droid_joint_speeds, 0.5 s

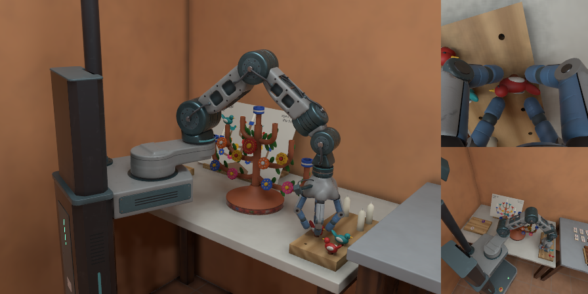R joints -2 62 42 96 0 42 -110, 430 -360 67, 0 0 -100, 66 75 0, 45, tips 0 -32 157, 32 0 157, 0 32 157, -32 0 157. Torso joints 575. Base. Camera -502 -1307 712, 50 81 -30, 85 -52 2

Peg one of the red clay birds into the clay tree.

[0.01, -0.01, 0.06, 0.00, 0.00, -0.05, 0.00, 0.72, 0.000, 0.000, 0.000, 0.000, 0.000, 0.000, 0.000, 0.000, 0.000, 0.000, 0.000, 0.000, 0.000, 0.000, 0.000, 0.000]
